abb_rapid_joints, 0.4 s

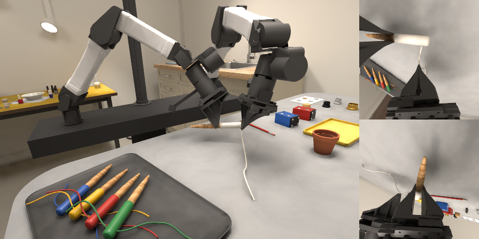R joints 58 41 82 22 104 -5, 380 127 59, 50 34 -79, -78 57 -25, 15. L joints 13 48 60 69 71 -16, 475 157 79, -3 -33 -94, 48 82 -30, 0. Camera 899 -231 312, -86 38 -34, 43 90 -6
T_ROB_R: MoveAbsJ [58.2,40.7,81.8,22.4,104.4,-4.8], vmax, fine, tool0;
T_ROB_R: g_MoveTo 14.6;
T_ROB_L: MoveAbsJ [13.1,47.6,60.3,69.1,70.7,-15.6], vmax, fine, tool0;
T_ROB_L: g_MoveTo 0.0;

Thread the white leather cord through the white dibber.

T_ROB_R: MoveAbsJ [57.8,40.8,81.5,22.6,104.3,-5.0], vmax, fine, tool0;
T_ROB_R: g_MoveTo 10.0;
